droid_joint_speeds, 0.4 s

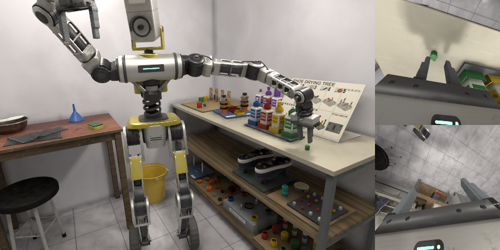R joints 155 31 -128 75 -41 107 68, 406 -225 1290, 0 0 -100, 57 82 0, 110. L joints 51 80 -68 65 -102 72 -85, 357 647 831, -6 20 -98, -96 -28 0, 36. Torso joints 411. Base. Camera 1232 -77 1231, -94 20 -30, 22 98 -4

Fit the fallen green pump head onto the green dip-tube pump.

[0.00, 0.00, 0.00, 0.00, 0.00, 0.00, 0.00, 0.00, 0.03, -0.12, 0.13, -0.45, 0.39, 0.12, 0.09, 0.68, 0.000, 0.000, 0.000, 0.000]
